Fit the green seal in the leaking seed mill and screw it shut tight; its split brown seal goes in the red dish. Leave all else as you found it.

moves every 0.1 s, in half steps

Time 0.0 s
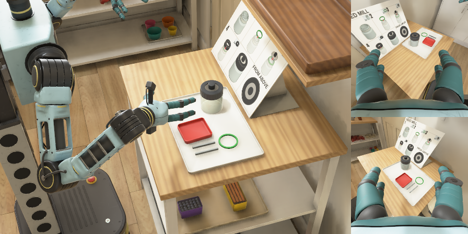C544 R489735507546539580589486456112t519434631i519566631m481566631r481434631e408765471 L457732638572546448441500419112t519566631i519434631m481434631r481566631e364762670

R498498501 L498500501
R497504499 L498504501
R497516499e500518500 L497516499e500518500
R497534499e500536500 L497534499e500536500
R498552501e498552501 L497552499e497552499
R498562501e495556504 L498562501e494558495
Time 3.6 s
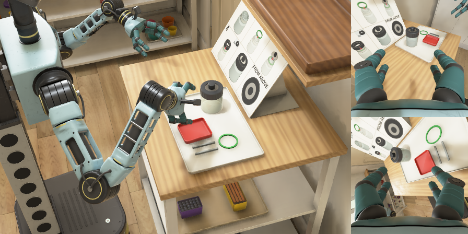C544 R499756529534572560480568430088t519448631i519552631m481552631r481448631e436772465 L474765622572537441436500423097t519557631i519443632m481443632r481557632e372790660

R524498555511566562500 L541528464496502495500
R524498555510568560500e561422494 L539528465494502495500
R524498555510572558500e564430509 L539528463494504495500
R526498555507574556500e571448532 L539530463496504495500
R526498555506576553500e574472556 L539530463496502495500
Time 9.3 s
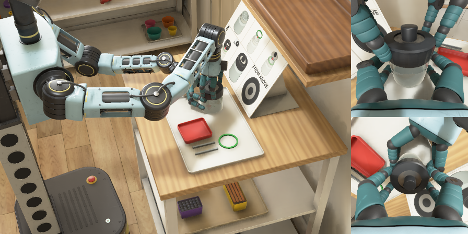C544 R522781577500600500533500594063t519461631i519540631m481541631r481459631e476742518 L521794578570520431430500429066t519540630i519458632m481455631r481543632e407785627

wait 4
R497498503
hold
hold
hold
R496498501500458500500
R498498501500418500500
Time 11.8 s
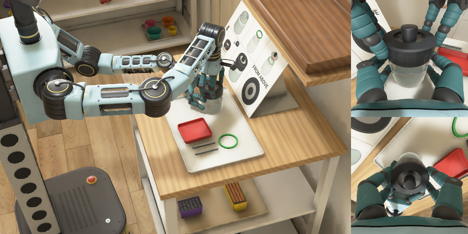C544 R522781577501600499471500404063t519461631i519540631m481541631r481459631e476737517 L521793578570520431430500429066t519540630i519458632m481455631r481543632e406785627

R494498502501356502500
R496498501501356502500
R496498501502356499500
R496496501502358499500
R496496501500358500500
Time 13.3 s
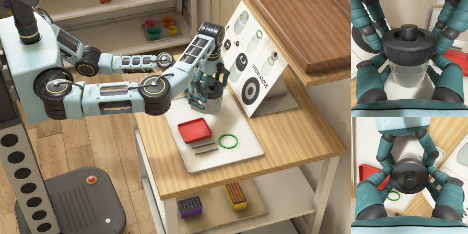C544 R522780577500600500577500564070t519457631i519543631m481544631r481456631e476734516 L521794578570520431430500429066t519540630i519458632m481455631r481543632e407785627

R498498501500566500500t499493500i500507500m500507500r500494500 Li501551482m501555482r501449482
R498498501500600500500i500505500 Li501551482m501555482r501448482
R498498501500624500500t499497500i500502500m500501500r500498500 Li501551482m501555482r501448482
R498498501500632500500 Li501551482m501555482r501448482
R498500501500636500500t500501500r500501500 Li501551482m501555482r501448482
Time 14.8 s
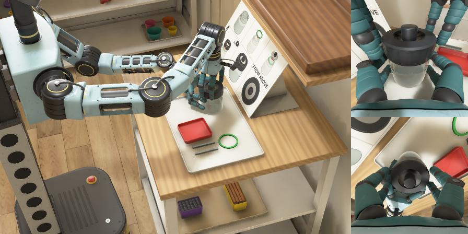C544 R522780577500600501451500413079t518453631i519548631m481548631r481452631e476736516 L521794578570521431430500429066t519540630i519458632m481455631r481543632e407785627

R496498501500636500500 Li502551482m502555482r502448482
R497500499498636501500 Li502551482m502555482r502448482
R497500499498636501500 Li502551482m502555482r502448482
R498500501498636501500 Li502551482m502555482r502448482
R498498501499636498500 Li502551482m502555482r502448482
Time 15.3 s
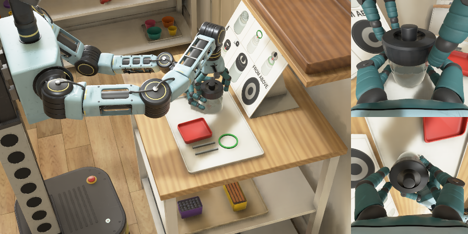C544 R522780577500600500400500495079t518453631i519548631m481548631r481452631e476738517 L521794578570520431430500429066t519540630i519458632m481455631r481543632e407784627

R498498501499636498500 Li502551482m502555482r502448482
R498498501500628500500 Li502551482m502555482r502448482
R498500501500590500500 Li502551482m502555482r502448482
R498500501500548500500 Li502551482m502555482r502448482
Li502551482m502555482r502448482
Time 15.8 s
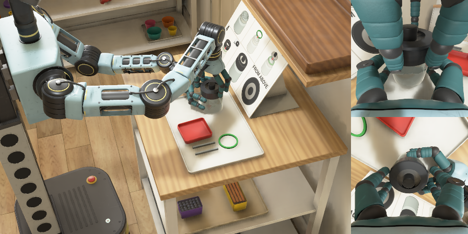C544 R522780577500600500421500561079t518453631i519548631m481548631r481452631e476739518 L521794578570520431430500429066t519540630i519458632m481455631r481543632e407784627

Rt500507500i500495500m500494500r500506500 Li502551482m502555482r502448482
Rt500513500i500488500m500488500r500512500 Li502551482m502555482r502448482
Rm500488500r500512500 Li502551482m502555482r502448482
Rt500501500i500500499m500499500r500501500 Li502550482m502555482r502448482
R496498501t500514499i500480498m500480498r500520498 Li502551482m502555482r502448482
Rt500529495i500459490m500460490r500541490 Li502551482m502555482r502448482
R496498501500492500500t500539489i500447480m500447479r500554479 Li502550482m502555482r502448482
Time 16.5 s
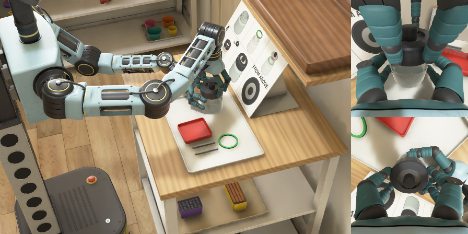C544 R522780577500600500421500561066t519459631i519540631m481540631r481459631e476739517 L521793578570520431430500429066t519540630i519458632m481455631r481543632e407784627

R496498501500454500500 Li502551482m502555482r502448482
R496498501500410500500 Li502551481m502555481r502448481
R496498501500378500500t499536490 Li502550481m502555481r502448481
R496498501500364500500 Li502550481m502555481r502448481
R496496501500362500500 Li502550482m502555482r502449482
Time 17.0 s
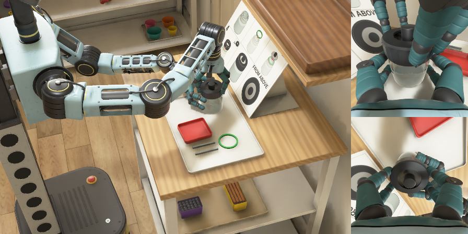C544 R522780577500600500400500505064t519460630i519540631m481540631r481460631e476738517 L521793578570520431430500429066t519540630i519458631m481455631r481543632e406784627

R496496501500360500500 Li502550482m502555482r502449482
R498498501500360500500 Li502550482m502555482r502449482
R498496501500360500500 Li502550482m502555482r502449482
R498496501500360500500 Li502550482m502555482r502449482
R496496501500362500500 Li502550482m502555482r502449482
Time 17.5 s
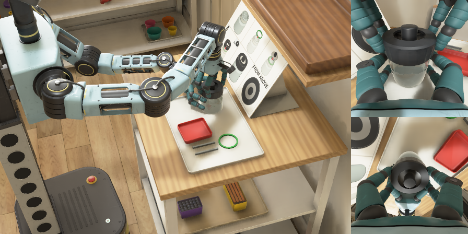C544 R522780577500600500444500417064t519460630i519540631m481540631r481461631e476737517 L521793578570520431430500429066t519540630i519458632m481455631r481543632e406784627

R496496501500362500500 Li502550482m502555482r502449482
R496496501502362499500 Li502550482m502555482r502449482
R498496501502362499500 Li502550482m502555482r502449482
R498496501502362499500 Li502550482m502555482r502449482
R499496503500362500500 Li502550482m502555482r502449482
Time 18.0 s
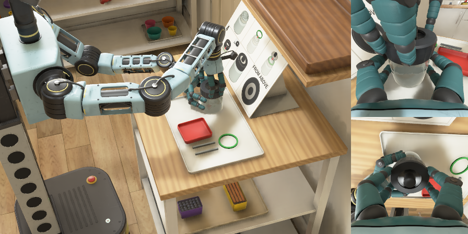C544 R522780577500600500541500409064t519460630i519541631m481540631r481461631e476736516 L521794578570520431430500429066t519540630i519458632m481455631r481543632e406784627

R497496503500362500500 Li502550482m502555482r502449482
R497496503500362500500 Li502550482m502555482r502449482
R497494503502362499500 Li502550482m502555482r502449482
R496492501503362501500 Li502550482m502555482r502449482
R496492501501362502500 Li502550482m502555482r502449482
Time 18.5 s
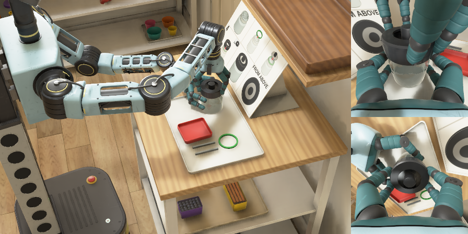C544 R522780577501600500599499487064t519460630i519540631m481540631r481461631e476734516 L521793578570520431430500429066t519540630i519458632m481455631r481543632e406784627

R496490501501362502500 Li502550482m502555482r502449482
R499494503500370500500 Li502550482m502555482r502449482
R499496503500408500500 Li502550482m502555482r502449482
R498498501500452500500 Li502550482m502555482r502449482
R496498501 Li502550482m502555482r502449482
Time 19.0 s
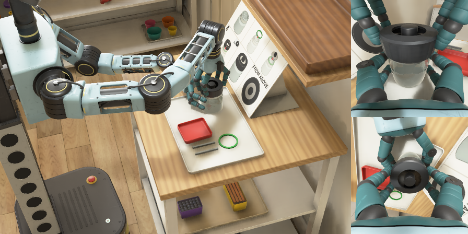C544 R522779577500600500578500563064t519460630i519540631m481540631r481461631e476733516 L521793578570521431430500429066t519540630i519458632m481455631r481543632e407784627

Li502550482m502555482r502449482
Li502550482m502555482r502449482
R498496501 Li502550482m502555482r502449482
R498486501 Li502550482m502555482r502449482
R498472501 Li502550482m502555482r502449482
R498454501 Li502550482m502555482r502449482
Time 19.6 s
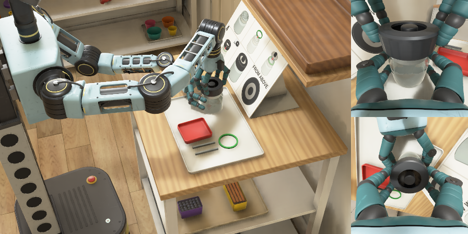C544 R522777577500600500577500564064t519460630i519540631m481540631r481461631e476732516 L521794578570521431430500429066t519540630i519458632m481455631r481543632e407784627

R505442496500504500500 Li502550482m502555482r502449482
R526442475500516500500 Li503550482m502555482r502449482
R548456447500530500500 Li503550482m502555482r503449482
R565488419500542500500 Li503550482m503555482r503449482
R567522406500546500500 Lt499467494i503550482m503555482r503449482
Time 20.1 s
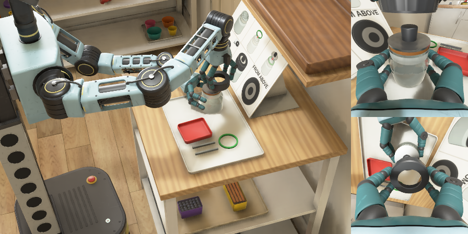C544 R529767570500600500585500552064t519460630i519540631m481540631r481461631e476728516 L521794578570520431430500429066t519540630i519458632m481455631r481543632e407784627

R553562408500546500500 Li503550482m503555482r503449482
R538590421500542500500 Li503550482m503555482r503449482
R512612446499534498500 Lt499466493i503551481m503556481r503448481
R495618470499526498500 Li503551481m503556481r503448481
R481604493499518498500 Li503551481m503556481r503448481
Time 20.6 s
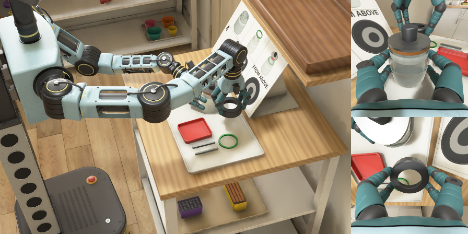C544 R536786555500600500597500526064t519460630i519540631m481540631r481461631e476736508 L521793578570521431430500429066t519540631i519458632m481455631r481543632e407784627

R478582505 Li503551481m503556481r503448481
R483554507500506500500 Li503551481m503556481r503448481
R489534504 Li503551481m503556481r503448481
R494516502 Li503551481m503556481r503448481
R496506501 Li503551481m503556481r503448481
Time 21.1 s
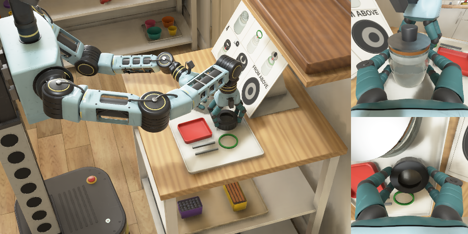C544 R534798556500600500598500520064t519460630i519540631m481540631r481461631e475741506 L521793578570520431430500429066t519540631i519458632m481455631r481543632e407784627

Li503551481m503556481r503448481
Lt499466492i503551480m503556480r503448480
Li503551480m503556480r503448480
Rt500528494i501459488m501459487r501541487 Li503551481m503556481r503448481
Rt500510500i500485499m500485499r500515499 Li503551481m503556481r503448481
Rt500499500i500501500m500501500r500499500 Li503551481m503556481r503448481
Rt500497500i500503500m500503500r500497500 Li503551481m503556481r503448481
Rt500496500i500504500m500504500r500496500 Li503551481m503556481r503448481
Li503551481m503556481r503448481
Li503551481m503556481r503448481
Ri500500499 Li503551481m503556481r503448481
R498496501t499496500i500503500m500503500r500496500 Li503551481m503556481r503448481
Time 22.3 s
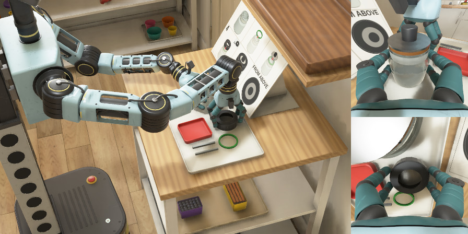C544 R534799556500600500598500521074t519455631i519545631m481545631r481456631e475741506 L521793578570520431430500429066t519540631i519458632m481455631r481543631e407784627

R498482501t499497500 Li503551481m503556481r503448481
R497466499t500508500i500493500m500495499r500505499 Li503551481m503556481r503448481
R493444490501506497500t500513500i500488500m500489499r500511499 Li503551481m503556481r503448481
R488430481505512496500t500513500i500488500m500489500r500511500 Li503551481m503556481r503448481
R481420481510524493500t500512500i500488500m500488500r500512500 Li503551481m503556481r503448481
